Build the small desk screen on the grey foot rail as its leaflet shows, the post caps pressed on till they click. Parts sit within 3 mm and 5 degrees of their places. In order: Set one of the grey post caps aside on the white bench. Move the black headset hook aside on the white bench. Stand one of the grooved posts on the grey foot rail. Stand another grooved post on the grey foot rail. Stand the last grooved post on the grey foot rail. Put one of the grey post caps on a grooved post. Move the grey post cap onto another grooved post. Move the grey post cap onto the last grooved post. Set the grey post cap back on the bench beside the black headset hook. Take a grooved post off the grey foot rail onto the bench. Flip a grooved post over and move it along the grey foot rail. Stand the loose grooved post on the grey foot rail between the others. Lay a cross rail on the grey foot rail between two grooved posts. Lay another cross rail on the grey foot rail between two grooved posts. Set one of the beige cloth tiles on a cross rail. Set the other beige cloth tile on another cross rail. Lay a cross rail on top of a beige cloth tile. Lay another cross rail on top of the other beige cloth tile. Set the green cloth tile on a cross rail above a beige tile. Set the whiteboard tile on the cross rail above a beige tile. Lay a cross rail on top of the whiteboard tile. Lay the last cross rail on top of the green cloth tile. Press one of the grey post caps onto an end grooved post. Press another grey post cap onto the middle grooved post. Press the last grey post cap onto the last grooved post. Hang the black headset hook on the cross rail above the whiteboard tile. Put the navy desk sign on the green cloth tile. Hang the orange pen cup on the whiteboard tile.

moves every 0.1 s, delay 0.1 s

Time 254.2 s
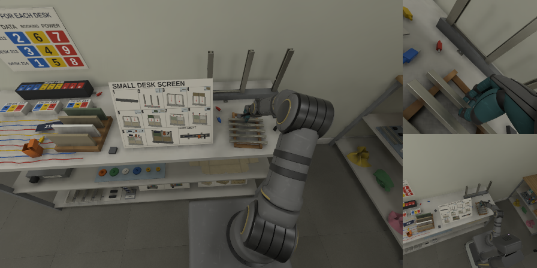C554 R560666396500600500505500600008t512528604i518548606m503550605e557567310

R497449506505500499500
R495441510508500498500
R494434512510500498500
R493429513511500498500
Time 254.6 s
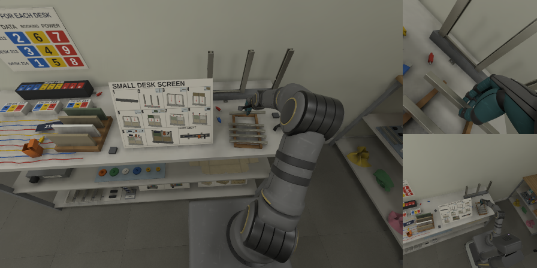C554 R559650398501600505505495600008t512528604i518548606m503550605e555560303

R492427513512499499500
R493426512512499499500
R493426510513499500500
R493426508513498500500t502508498m500497499
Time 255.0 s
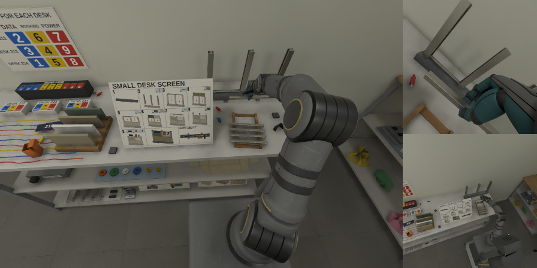C554 R557628402503598518504482598008t512528604i518548606m503550605e552554296

R493426507514497501500
R495426507514496501500
R496428507514496502500
R498436508513495503500
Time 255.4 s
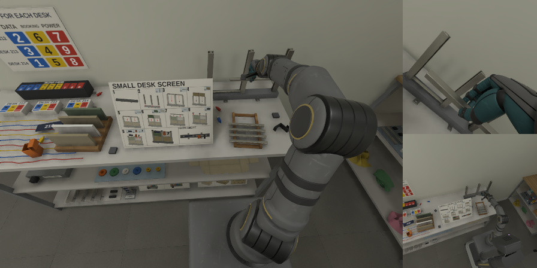C554 R555605405501595532502468595008t513528604i518548606m503549605e552551289

R500447509512495503500
R501465507
R501480505505498502500
hold
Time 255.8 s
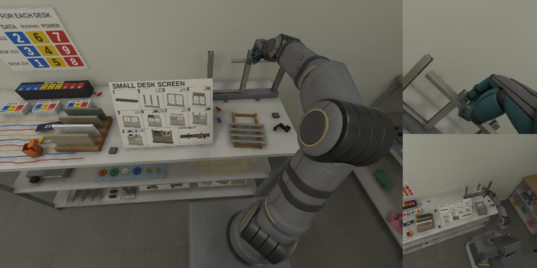C554 R554589408497591542499458591008t513528604i518548606m503549605e554550287

hold
hold
hold
hold
B506494500
